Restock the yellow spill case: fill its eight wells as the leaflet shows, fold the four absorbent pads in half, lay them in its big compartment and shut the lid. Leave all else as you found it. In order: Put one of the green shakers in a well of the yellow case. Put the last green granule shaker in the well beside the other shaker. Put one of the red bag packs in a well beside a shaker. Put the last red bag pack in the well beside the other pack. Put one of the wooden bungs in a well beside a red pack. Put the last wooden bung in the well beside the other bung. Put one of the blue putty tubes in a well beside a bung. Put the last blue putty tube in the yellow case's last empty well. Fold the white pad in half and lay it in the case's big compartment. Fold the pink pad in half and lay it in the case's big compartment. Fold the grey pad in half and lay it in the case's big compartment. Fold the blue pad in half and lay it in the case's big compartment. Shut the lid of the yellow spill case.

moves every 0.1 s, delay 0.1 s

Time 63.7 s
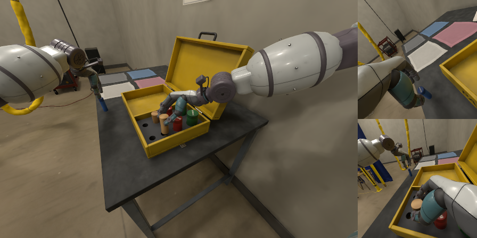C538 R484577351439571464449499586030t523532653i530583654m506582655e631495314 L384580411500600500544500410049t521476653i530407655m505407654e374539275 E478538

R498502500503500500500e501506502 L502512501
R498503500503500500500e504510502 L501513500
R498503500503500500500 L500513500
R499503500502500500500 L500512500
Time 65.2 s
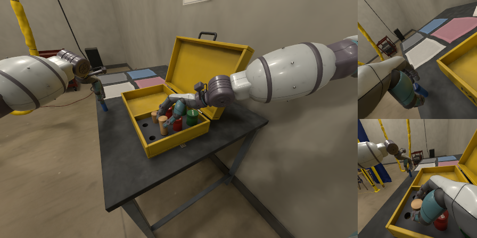C538 R483580351440573469448494586030t523532653i530583654m506582655e633503316 L384588412500600500544500410049t521476653i530407655m505407654e374543274 E478538

R500505500
R501505500
R501506500
R500506500
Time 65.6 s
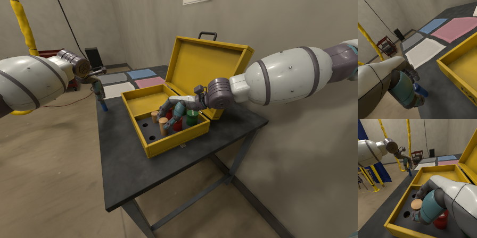C538 R483582352440573469448494585030t522531653i530582654m506582655e633505317 L384588412500600500544500410049t521476653i530407655m505407654e374543274 E478538

R500506500
R500505500
R500505500
R500506500
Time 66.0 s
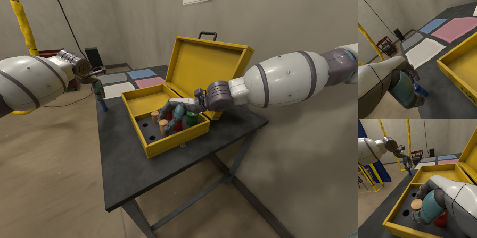C538 R483584351440573468448494585030t522531653i530582654m506582655e633507317 L384588412500600500544500410049t521476653i530407655m505407654e374543274 E478538

R500506500
R500506500
R500505500
R500505500
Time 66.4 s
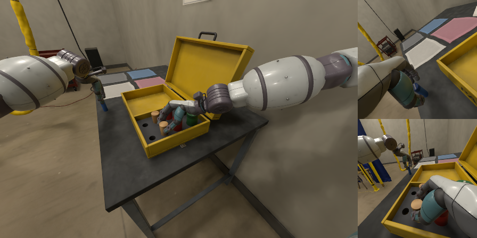C538 R483587351440573468448494586030t522531653i530582654m506582655e633510318 L384588412500600500544500410049t521476653i530407655m505407654e374543274 E478538

R500506500
R500506501t500523493
R500500500
hold
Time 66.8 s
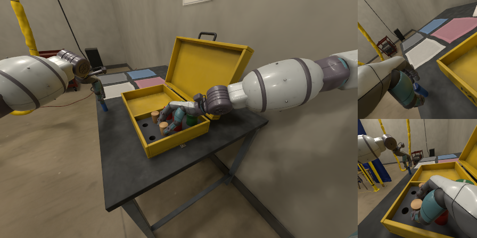C538 R483588352439573469448494585030t523531653i531582654m506582654e633511319 L384588412500600500544500410049t521476653i530407655m505407654e374543275 E478538

hold
hold
hold
hold
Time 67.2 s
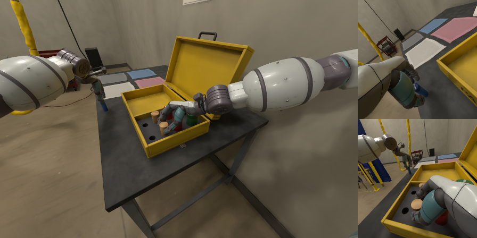C538 R483587351440573469449494586030t522531653i530582654m506582654e634511318 L384588412500600500544500410049t521476653i530407655m505407654e374543274 E478538

R500500501t500516496i499491497m500494498 Lt500498500i500503500m500502500
Rt500505499i500497499m500498499 Lt500495500i500506500m500505500
Rt500499500i500501500m500501500
Lt500496500i500506500m500505500
Ri500501500m500501500 Lt500496500i500506500m500505500
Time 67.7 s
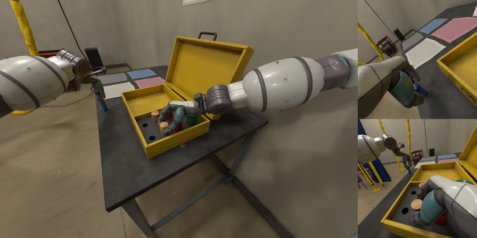C538 R483587351440573469448494586032t522530653i530583654m506583654e634511318 L384588412500600500544500410040t521473653i530412655m505411654e374543274 E478538

Rt500500499i500501500m500501500 Li500506500m500505500
Rt500497500i500503500m500504500 Lt500496500i500506500m500505500
Rt499493500i500508500m500509500 Lt500496500i500506500m500505500
Rt499493500 Lt500496500i500506500m500505500
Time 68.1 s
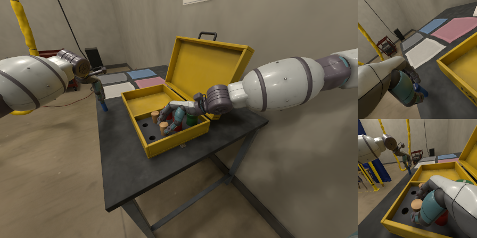C538 R483587351440573469448494586036t523528653i530585654m506585655e634511318 L384588412500600500544500410030t521469653i530419655m505417654e374543274 E478538

Rt499496500 Lt500496500i500506500m500505500
Rt499500500i499502500 Lt500496500i500506500m500505500
Rt500501500 Lt500495500i500506500m500505500
Lt499500500i500507500m500505500
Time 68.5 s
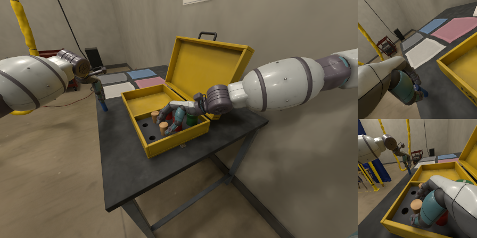C538 R483587351439573469449494586049t522522653i530592654m506593655e634511318 L384588412500600500544500410019t522464653i530426655m505423655e374543274 E478538

Lt500496499i500504499m500501500
Lt501488497i499506497m501502498
Lt502480495i499508496m501503498
Lt502481495i499510496m501505498
